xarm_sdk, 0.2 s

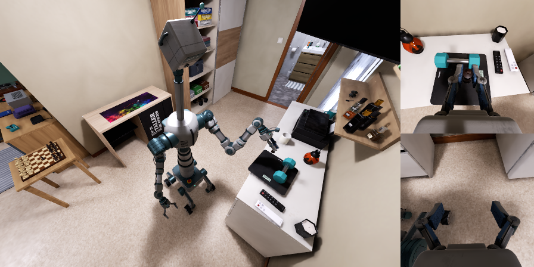R 247 -364 446, 73 7 -68, 9 -100 0, 96. L 589 385 1040, 83 0 -56, 1 -100 0, 18. Base. Camera 658 -413 1789, -51 48 -71, 68 73 0
right.set_servo_cartesian([247.0, -364.0, 445.9, 179.9, -47.2, 5.2])
right.set_gripper_position(850)
left.set_servo_cartesian([588.8, 385.5, 1040.3, 179.6, -55.6, 0.8])
left.set_gripper_position(159)
base.move(0.0, 0.0, 0.0)

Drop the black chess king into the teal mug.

right.set_servo_cartesian([246.9, -363.2, 446.4, 179.8, -47.2, 5.2])
left.set_servo_cartesian([588.9, 387.1, 1039.6, 179.5, -55.6, 0.8])
left.set_gripper_position(3)
base.move(2.0, 24.2, 0.2)
